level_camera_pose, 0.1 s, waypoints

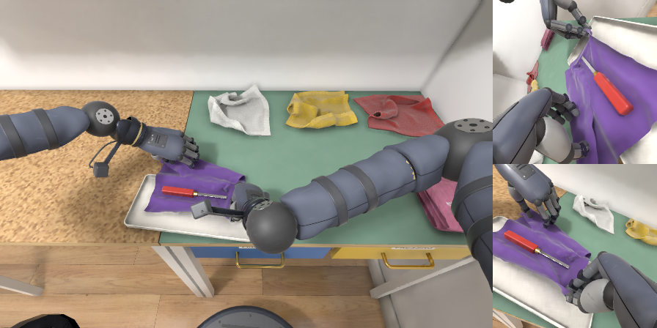R -31 504 248, -30 95 2, 6 0 100, 0, tips 14 40 125, 21 50 125, 4 48 126, -13 47 122, -28 49 109. L -179 511 406, 11 94 33, -98 5 18, 42, tips 15 -18 124, 22 -75 125, 4 -75 125, -13 -76 122, -27 -78 109. Base. Head 5 52. Camera 1345, 0 79 62, 100 0 0
R492626312470595502506500600000t500500500i500500500m500500500r500500500l500500500 L455628352511594533402505518042t500500500i500500500m500500500r500500500l500500500 B500500500 E500500

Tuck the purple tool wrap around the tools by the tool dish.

Rt504523491i499489495m501493497r500501500l500501500 L456628354509594533402503518042t501500500i499501501 E497498
